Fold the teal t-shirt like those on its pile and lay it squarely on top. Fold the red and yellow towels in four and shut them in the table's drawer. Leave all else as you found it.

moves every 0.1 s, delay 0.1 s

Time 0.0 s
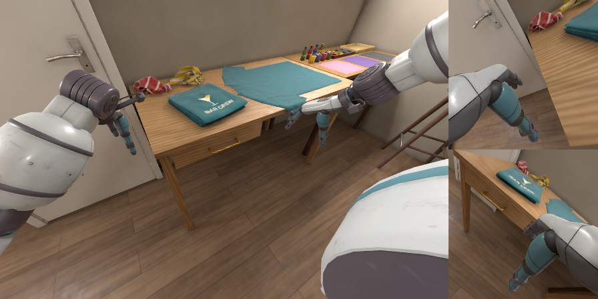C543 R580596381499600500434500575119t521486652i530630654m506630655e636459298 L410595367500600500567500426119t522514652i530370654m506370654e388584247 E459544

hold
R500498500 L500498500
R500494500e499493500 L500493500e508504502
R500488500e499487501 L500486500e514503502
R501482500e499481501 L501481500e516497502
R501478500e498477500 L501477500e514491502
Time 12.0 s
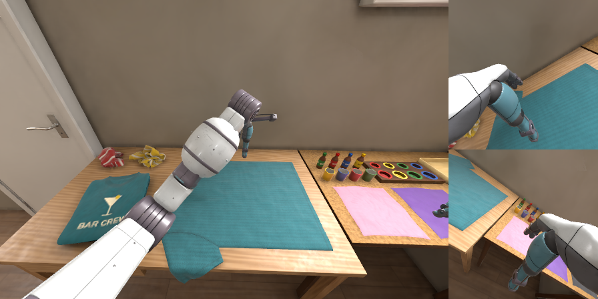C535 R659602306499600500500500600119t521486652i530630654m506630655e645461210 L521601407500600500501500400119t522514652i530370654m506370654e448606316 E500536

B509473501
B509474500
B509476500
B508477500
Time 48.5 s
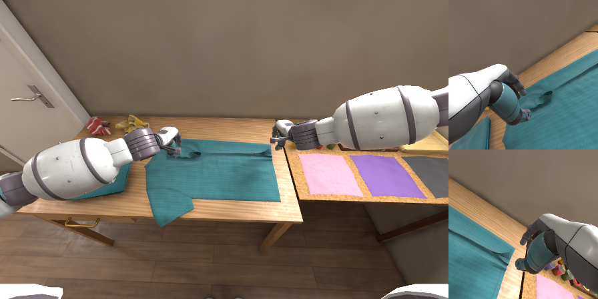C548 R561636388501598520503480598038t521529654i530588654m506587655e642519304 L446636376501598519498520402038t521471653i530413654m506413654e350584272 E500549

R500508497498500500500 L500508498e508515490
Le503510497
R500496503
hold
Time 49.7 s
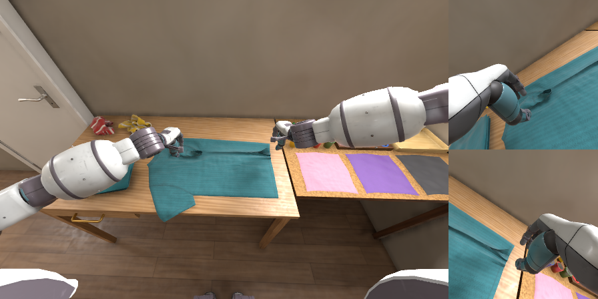C548 R564641393501598518503482598038t521529654i530588654m506587655e642522308 L446642381501598518498518402038t521471653i530413654m506413654e353594274 E500549

R519494497499501499500e508490489
R522493496500502499500e510491486
R524493495e511491484
R526492494500502500500e512490482
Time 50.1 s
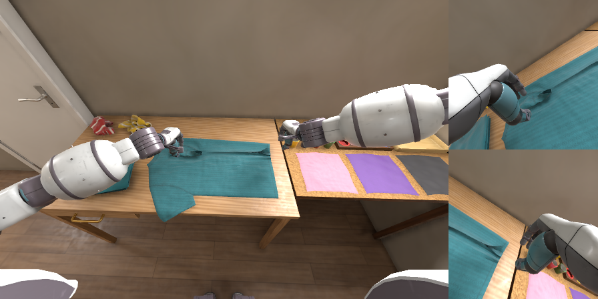C548 R572639391502599517505483598038t521529654i530588654m506587655e645518304 L446642381501598518498518402038t521471653i530413654m506413654e353594274 E500549

R528492492499502500500e513490480
R528492490499502500500e514491478
R528491489499502501500e515491475 L500499500
R528492488499503501500e515492474
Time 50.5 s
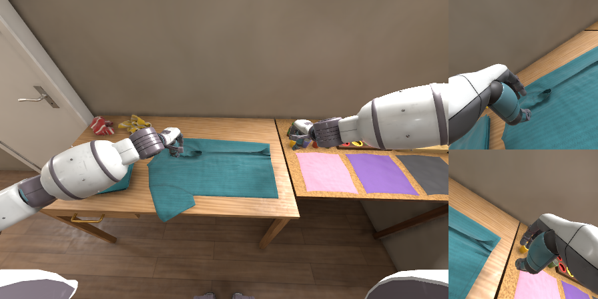C548 R583636388502599516507483598038t521529654i530588654m506587655e651514295 L446642381501598518498518402038t521471653i530413654m506413654e353594274 E500549

R529494486499503502500e515494473
R528494484499503502500e515494471
R526495483498502503500e516497469
R524494482499502504500e515498468
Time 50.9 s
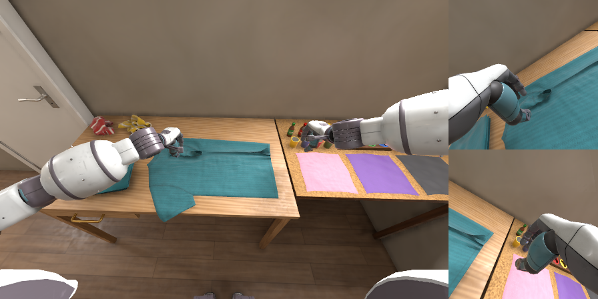C548 R594633383500599516511485598038t521529654i530588654m506587655e657512284 L446642381501598518498518402038t521471653i530413654m506413654e353594274 E500549

R522498480499502504500
R519497480499502505500
R515499480499502506500e514506467
R512501478499502507500e512507468
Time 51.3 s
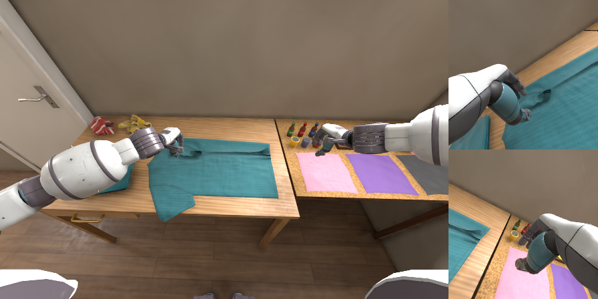C548 R604631375494599514515487598038t521529654i530588654m506587655e664513270 L446641381501598518498518402038t521471653i530413654m506413654e353594274 E500549

R507502478499501507500
R503502480500501508500
R501505481500501509500
R499504484500502509500
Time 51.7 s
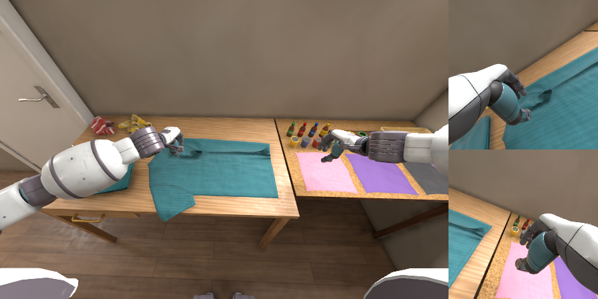C548 R607632367485598514518489598038t521529654i530588654m506587655e669518257 L446642382501598518498518402038t521471653i530413654m506413654e353594274 E500549

R499502489501503509500
R500504491501504508500e507523476
R503507492500504506500e506526478
R503511492500504502500e505527480
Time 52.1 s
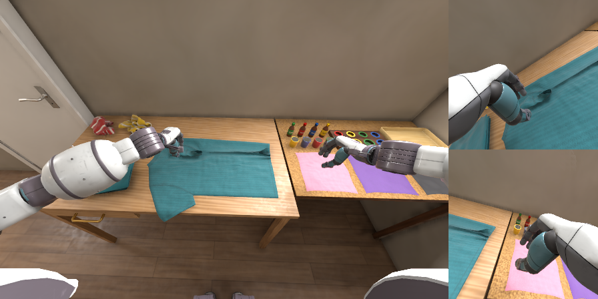C548 R607633361473595515523491597038t521529654i530588654m506587655e673527245 L446642381501598518498518402038t521471653i530413654m506413654e353594274 E500549

R503513491499504499500e504530483
R501516489498504497500e502532485
R497518489498503496500e501534488
R493518490498502496500e498534491
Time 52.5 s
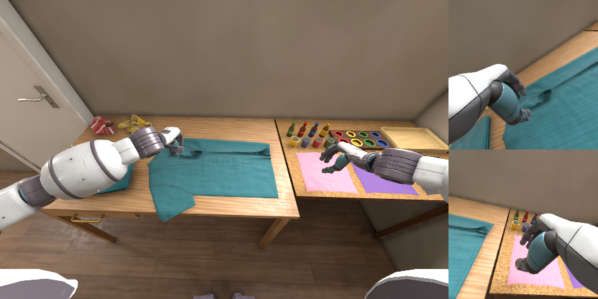C548 R608637358473595516528492596038t521529654i530588654m506587655e674539237 L446641381501598518498518402038t521471653i530413654m506413654e353594274 E500549

R489517492498500496500e498534494
R485516493497500496500e497534498
R482516493497499496500e496532501
R479513495497499497500e495532503
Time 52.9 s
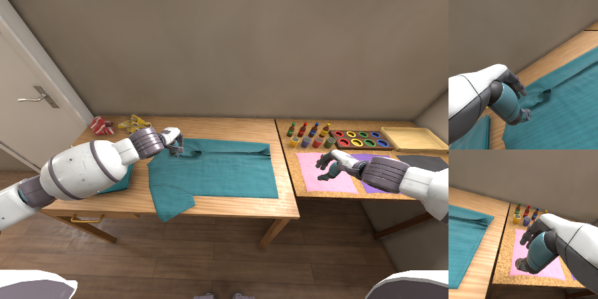C548 R605645353479597513530494595038t521529654i530588654m506587655e674553234 L446641381501598518498518402038t521471653i530413654m506413654e353594274 E500549

R477512496497498497500e494532505
R474512496497497497500e493532508
R473509498498496496500e493529510
R473508498498496497500e492526512
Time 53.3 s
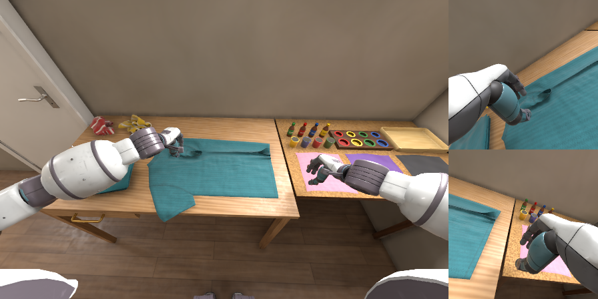C548 R596651351483598509527496596038t521529654i530588654m506587655e671566237 L446642381501598518498518402038t521471653i530413654m506413654e353594274 E500549

R472506499498496497500e491525514
R472505499498496497500e491524515
R472504499498495497500e490522516
R473503500498495497500e491519517
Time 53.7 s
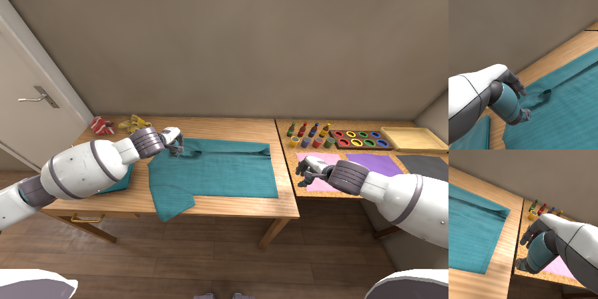C548 R585654350488599505522497598038t521529654i530588654m506587655e668577242 L446641381500598518498518402038t521471653i530413654m506413654e353594274 E500549

R474500501498495497500e491517517
R475501499498495497500e491516517
R477499500499495497500e491514516
R478498500499496497500e491512516
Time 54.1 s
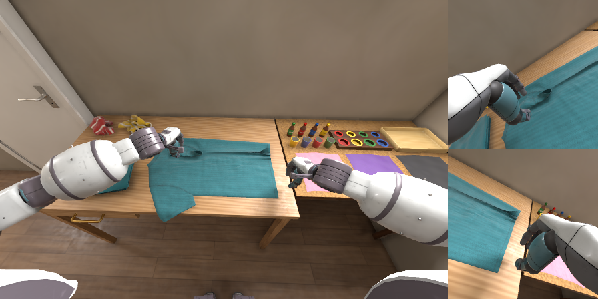C548 R575654350492600502515499599038t521529654i530588654m506587655e664584249 L446642381500598518498518402038t521471653i530413654m506413654e353594274 E500549

R480499500499496497500e492511515
R482498500500496497500e493508514
R484499499499496498500e493508513
R486497500500496498500e494506512
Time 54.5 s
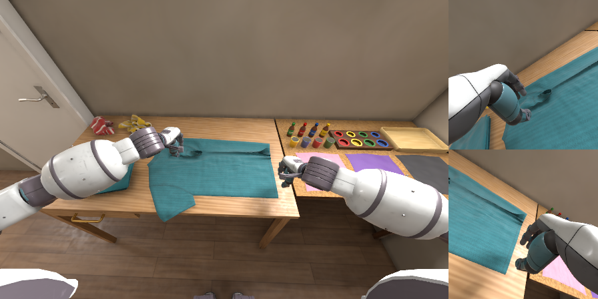C548 R567654349496600501509500600038t521529654i530588654m506587655e660589256 L446642381500598518498518402038t521471653i530413654m506413654e353594274 E500549

R487498500500497498500e495505510
R489498500500498498500e495504509
R492497500500498499500e496503507
R494500499499498499500e497503505
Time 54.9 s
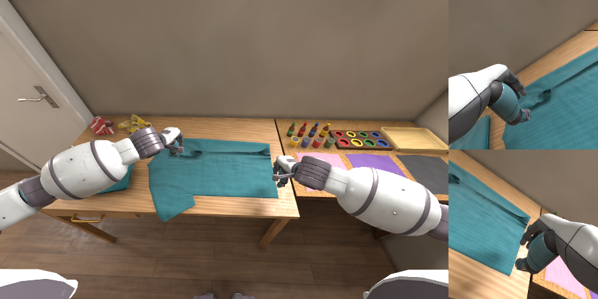C548 R561653350499600501505499600038t521529654i530588654m506587655e658591260 L446641381501598518498518402038t521471653i530413654m506413654e353594274 E500549

R496500500e498502504
hold
hold
hold
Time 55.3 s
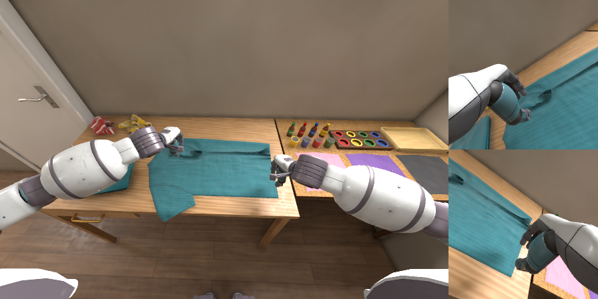C548 R560653350500600500503500600038t521529654i530588654m506587655e657592262 L446641381501598518498518402038t521471653i530413654m506413654e353594274 E500549

hold
R500500500
R500501499 L499500496499500500500
R500504499 L498501487498500500500
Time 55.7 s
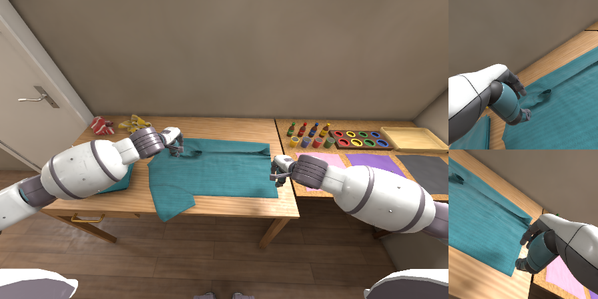C548 R560653350500600500503500600038t521529654i530588654m506587655e657592262 L446642381501598518498518402038t521471653i530413654m506413654e353594274 E500549

R500506499 L498501478498500500500
R499508498 L498503472497500500500
R499508498 L498505469497500500500
R500510499 L497508466496500500500
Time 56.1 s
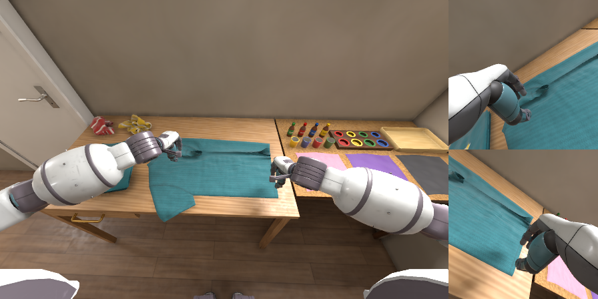C548 R560655349500600500503500600038t521529654i530588654m506587655e657593261 L445642373501599515498515401038t521471653i530413654m506413654e351592270 E500549

R500511499 L497510464495500501500
R500512498 L497513464495500501500
R500513498 L497516465495500500500e490492485
R500513499 L497518466495500500500
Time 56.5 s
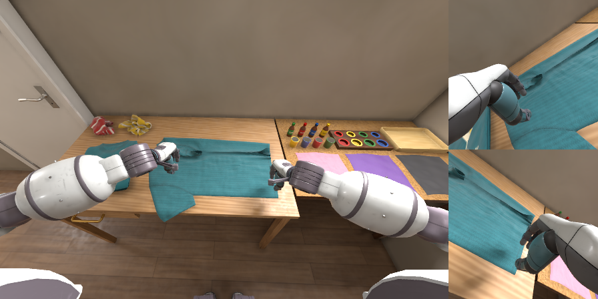C548 R559659349500600500503500600038t521529654i530588654m506587655e656594260 L444645361500599510498510401038t521471653i530413654m506413654e347590263 E500549

R500512499 L498519468495500500500
R500512499 L498520470495501500500
R500513499 L498522473495501500500
R500512499 L499523476
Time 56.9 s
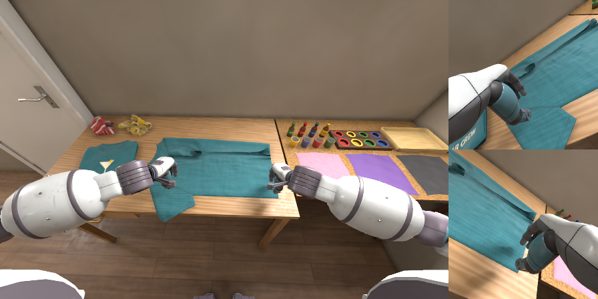C548 R560664348500600500503500600038t521529654i530588654m506587655e656596259 L443654345500600503497503400038t521471653i530413654m506413654e343588257 E500549

R500511499 L500524480498500500500
R500510498 L499525483
R500509499 L499525486
R500508500 L499523489
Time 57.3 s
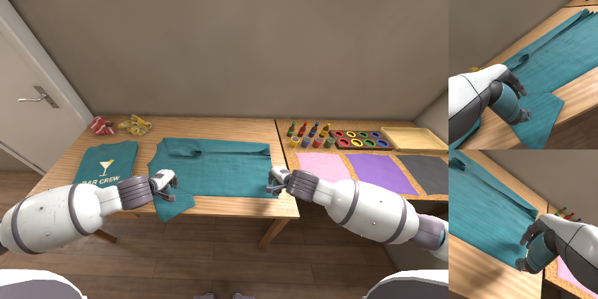C548 R560669347500600500503500600038t521529654i530588654m506587655e655598258 L443664336500600500497500400038t521471653i530413654m506413654e343589252 E500549

R500506500 L500518492
R500503499 L500510496e501501500
hold
hold
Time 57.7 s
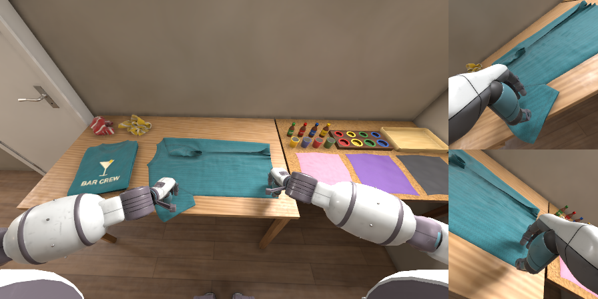C548 R560671347500600500503500600038t521529654i530588654m506587655e654599258 L443671332500600500497500400038t521471653i530413654m506413654e343591250 E500549

hold
R500503501 L500503501
R500506502 L500506503
R500509502 L500510505
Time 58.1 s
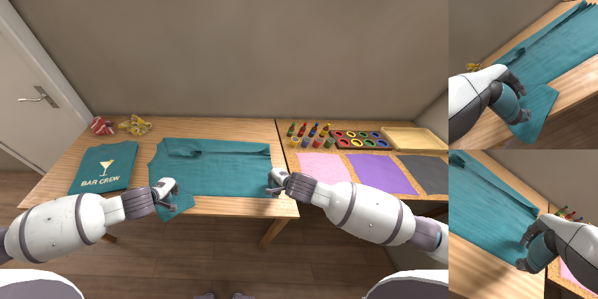C548 R560672347500600500503500600038t521529654i530588654m506587655e654599258 L443672333500600500497500400038t521471653i530413654m506413654e343591250 E500549

R500509502e499501501 L501511506
R500510502e499501502 L501511506
R500509503 L500510506
R499509502 L500510505
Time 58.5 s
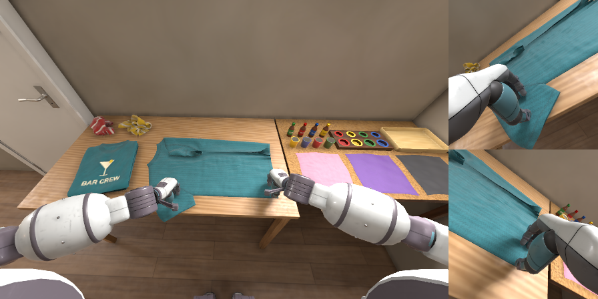C548 R560676348500600500503500600038t521529654i530588654m506587655e654600258 L443676335500600500497500400038t521471653i530413654m506413654e345594251 E500549

R500506502 L500507504
R500505501 L500504502
R501505500500500500500
Ri500501501
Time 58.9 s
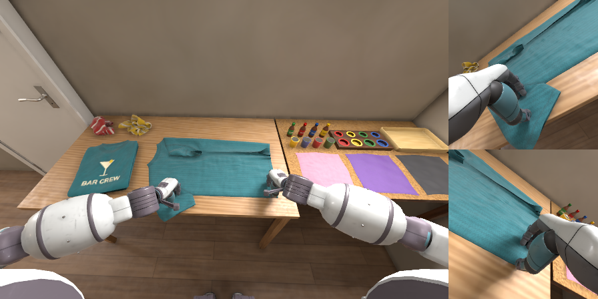C548 R559677349500600500503500600037t521529654i530586654m506586654e653601259 L443679337500600500497500400038t521471653i530413654m506413654e346595252 E500549

Rm500502500
Rt500503500i500500501m500499501 Lt500499500m500501500
Rt500506499i500497500m500496500 L500501502t500496500i500503500m500505500
Rt500506500i500495500 L500501503
Rt500505500i500495500m500495500 L501501504t500496500i500503500m500504500
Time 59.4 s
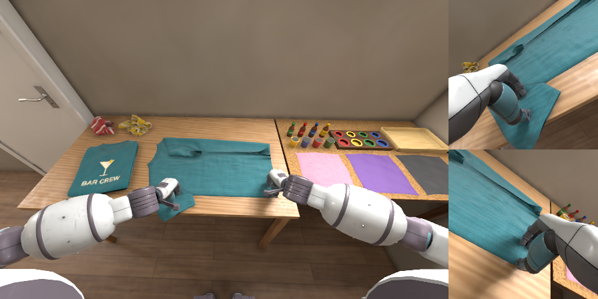C548 R559677349500600501503499600034t521531653i530585655m506585655e653601258 L443679337500600500497500400036t521471653i530413654m506414654e346595252 E500549

Rt500504500i500495500m500495500 L501501504t500496500i500503500m500505500
Rt500505500i500495500m500495500 L500501504i500503500
Rt500505500i500495500m500495500 L500501504t500496500m500504500
Rt500505500i500495500m500495500 L500501504t500496500i500503500m500505500
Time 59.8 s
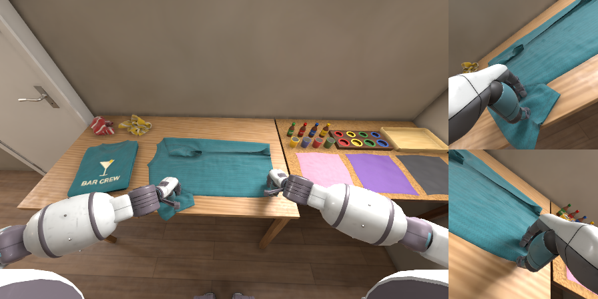C548 R559677350500600501503499600024t521536653i530581655m506579654e653601258 L443679338500600500497500400027t521466653i530418654m506420654e346596252 E500549

Rt500505500i500495500m500495500 L500501504t500496500i500502501
Rt500505500i500495500m500495500 L500501504t500496500i500502501m500504500
Rt500505500i500494500m500495500 L500501504t500496500i500503500m500505500
Rt500506500i500494500m500495500 L500501504t500496500i500504500
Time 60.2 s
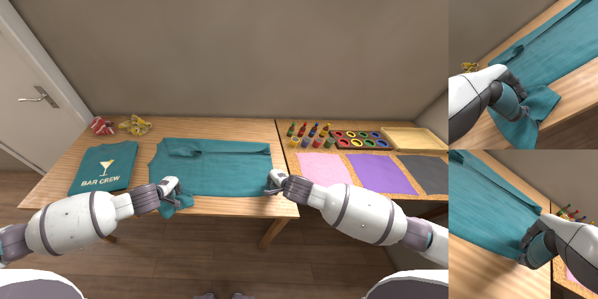C548 R559677350500600501503499600013t521541654i530575655m506573655e653601258 L443679339500600500497500400018t521463653i530422654m506425654e347596253 E500549

Rt500506500i500497500m500495500 L500501504t500495500i500504500m500505500
Rt500506500i500501500m500495500 L500501504t500495500m500505500
Rt500506500m500494500 L500501504t500495500i500504500m500505500
Rt500507499m500494499 Lt500495500m500505500
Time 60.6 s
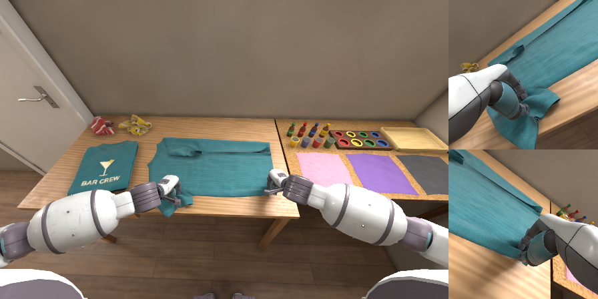C548 R559677350500600501503499600003t521547654i530572655m506568655e653601258 L443679341500600500497500400008t521458653i530427654m506431654e347597254 E500549

R501505499t500508499m500494499 Lt500495500i500503501m500505500
Rt501514496i500492498m500496498 Lt500495500i500504501m500505500
Rt503525491i500485495m501492496 Lt500494500i500505500m500505500
Rt504533485i499479492m501489494 Lt500494500i500506500
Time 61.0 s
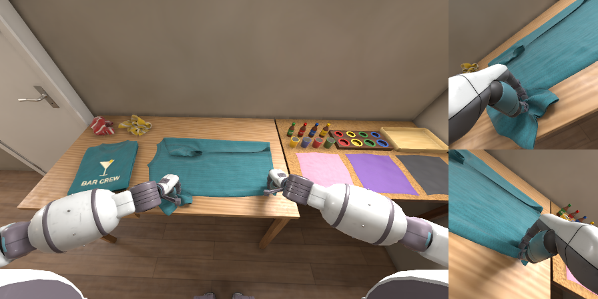C548 R559677349500600501503499600000t521549655i530573655m505565655e653601258 L443678341500600500497500400000t521454654i530431655m506436655e347597254 E500549

L500502500i500507499
Lt501490497i500506498m500504498
Lt502477492i499514494m501507496
Lt504467487i499521491m501511494
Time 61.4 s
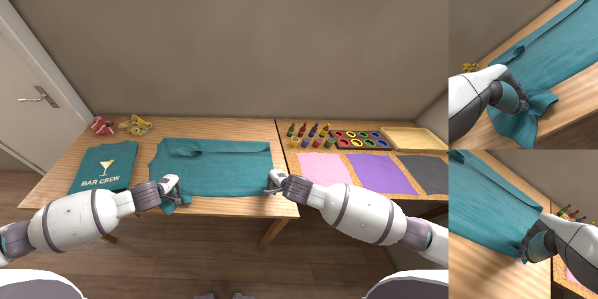C548 R559677349500600501503499600000t521552654i528570654m505565655e653601258 L443678341500600500497500400000t521453655i530434656m505438656e347597254 E500549

Lt504464485i499524490m502512494
hold
Lm501510494
Li499524489
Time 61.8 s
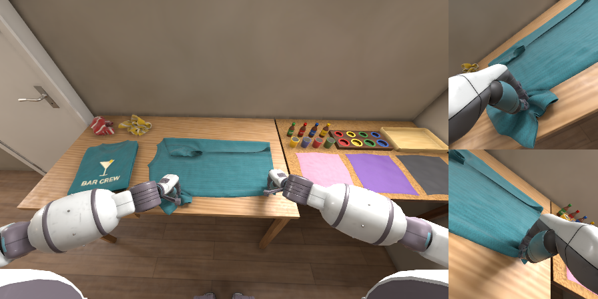C548 R559677349500600501503499600000t521552654i528570654m505565655e653601258 L443678341500600500497500400000t522451655i530434656m507439655e347597254 E500549

hold
hold
hold
hold
hold
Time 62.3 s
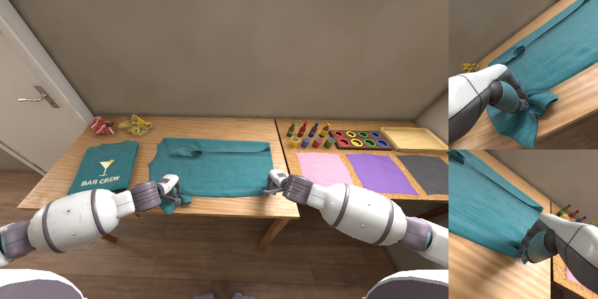C548 R559677349500600501503499600000t521552654i528570654m505565655e653601258 L443678341500600500497500400000t522451654i529433656m504440654e347597254 E500549

hold
R502502500499500500500 L500499500
R502499500 L500495501499500500500
R501496501498500500500 L500491502
R501493502 L500489502499500500500
R501492502498500500500 L500490502498500500500
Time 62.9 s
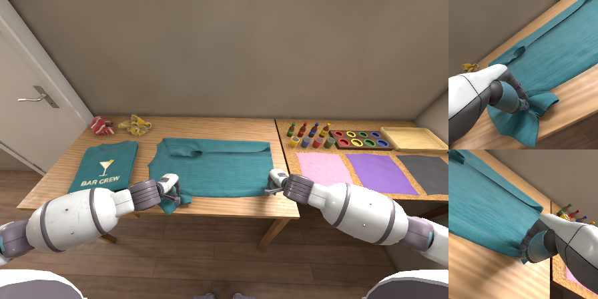C548 R559676349500600499503501600000t521552654i528570654m505565654e653601258 L443676341500600499497499400000t522451654i529433656m504440654e347596254 E500549

R500492502 L500490503
R500491503498500500500 L500488504498500501500
R500492504498500500500 L500487505498500501500
R500492504498500500500 L500487506497500500500
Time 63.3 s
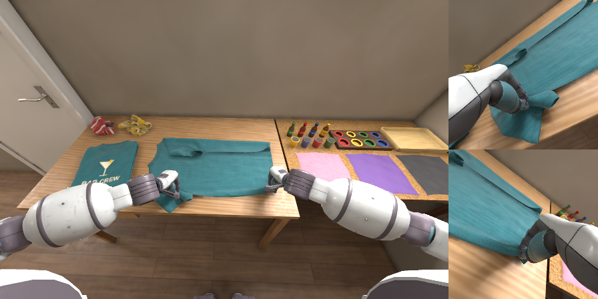C548 R560673350500600497503503600000t521552654i528570654m505565654e653600260 L443672343500600497497497400000t522451654i529433656m504440654e346594256 E500549

R500493504497500500500 L500488506497500500500
R500493505497500500500 L500487508497500500500e501494511
R500494506496500500500 L501487510496500500500
R501495508495500500500 L501487513495500500500
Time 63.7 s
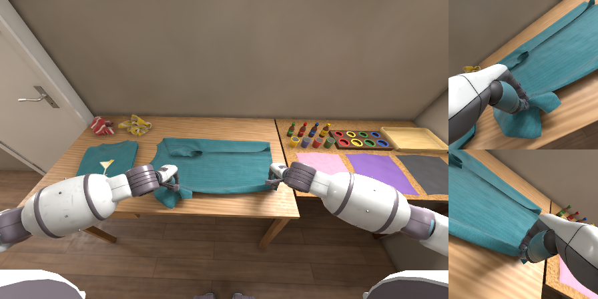C548 R560670352500600494503506600000t521552654i528570654m505565654e653599263 L443666345500600494497494400000t522451654i529433656m504440654e347593259 E500549

R501495509494500500500 L501487516494500500500
R501495510494500500500 L500488518494500501500
R501495510494500500500 L501489519494500500500
R501496511494500500500 L501491520494500500500
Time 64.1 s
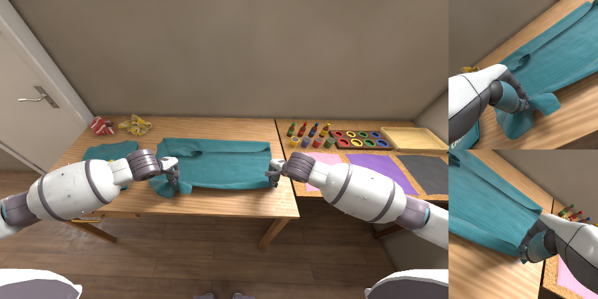C548 R560667355500599486503514599000t521552654i528570654m505565654e652598267 L443661351499599486497486401000t522451654i529433656m504440654e348592266 E500549

R501497512494500500500 L500492521494500500500
R501498513494500500500 L501492524495500501500
R501498514495500501500 L501493525495500501500
R501498514495500501500 L502495526494500500500
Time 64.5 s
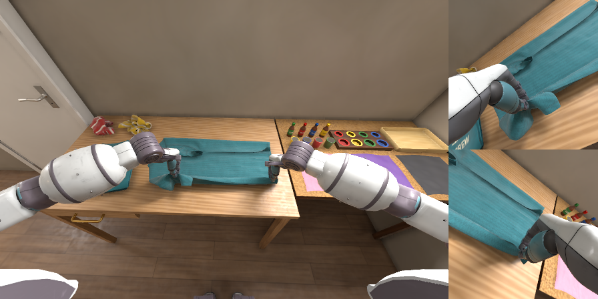C548 R560666360500598478503522598000t521552654i528570654m505565654e649599272 L444657360499598478497478403000t522451654i529433656m504440654e352593274 E500549

R501498514494500500500e493499516 L501496526494500500500
R500499514494500500500e492499518 L500498526495500500500e514500523
R500501514494500500500 L500500526495500501500e514500523
R500502514494500500500 L500503527495500501500
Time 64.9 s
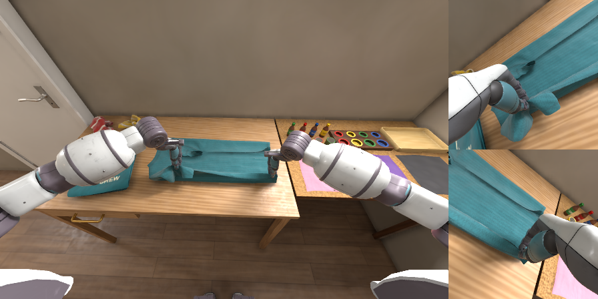C548 R560665365499595470503530595000t521552654i528570654m505565654e646598278 L444655370499595470497470405000t522451654i530433656m504440654e358594283 E500549

R501502513495500500500 L502506527494500500500
R501504512495500500500 L501508527495500500500
R501505512495500500500 L501509526495500500500
R500505511495500500500 L501509523495500501500
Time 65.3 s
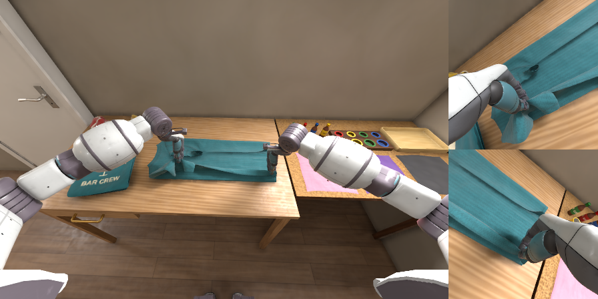C548 R561666370499593463502537593000t521552654i528570654m505565654e642599284 L444657380499593462497462408000t522451654i530433656m504440654e365595292 E500549

R500505510495500500500 L501510521496500501500
R500505509496500500500 L500510519497500500500
R499504508497500500500 L500510517497500500500
R500505507498500500500 L501509515498500500500
